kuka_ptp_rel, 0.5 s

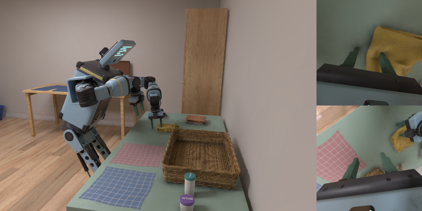R joints 122 65 -84 123 -80 82 -104, 434 -248 209, 14 24 -96, 27 92 27, 58. L joints 113 10 -105 86 83 -73 -6, 506 -3 19, 10 -1 -100, 99 9 9, 56. Torso joints 421. Base. Camera 785 -1638 622, -16 95 -25, 99 17 1

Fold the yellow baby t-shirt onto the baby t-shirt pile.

L: PTP_REL {A1 -0.23, A2 -0.08, A3 -0.17, A4 -0.18, A5 -0.37, A6 0.22, A7 0.05}
L: GRIP(45.0)
